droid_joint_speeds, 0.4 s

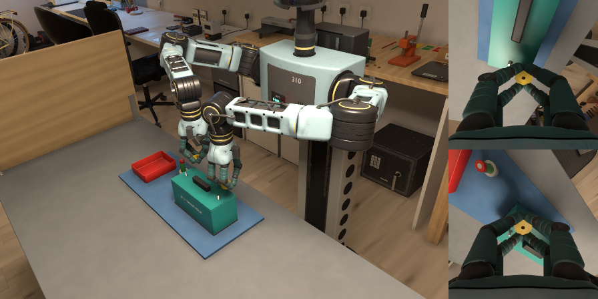R joints 112 32 -104 105 107 -83 -64, 439 -80 149, 1 1 -100, -69 72 0, 0, tips 19 -7 130, 19 8 130, -19 7 130, -19 -7 130. L joints 105 31 -96 99 102 -89 87, 457 82 149, 0 0 -100, -94 -33 0, 0, tips 19 8 130, 19 -8 130, -19 -8 130, -19 8 130. Torso joints 670. Base. Camera 916 725 753, -49 -68 -53, -78 62 -8

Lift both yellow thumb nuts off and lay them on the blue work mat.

[0.03, 0.06, -0.24, 0.36, -0.10, 0.27, 1.56, 1.00, -0.001, -0.003, 0.002, 0.000, 0.006, 0.003, 0.000, 0.008, 0.003, 0.000, -0.003, 0.002, -0.06, 0.11, 0.12, 0.28, -0.05, -0.05, -1.72, 1.00, 0.000, 0.000, 0.000, 0.000, 0.000, 0.000, 0.000, 0.000, 0.000, 0.000, 0.002, 0.002, -0.002, 0.000, 0.000, 0.000]
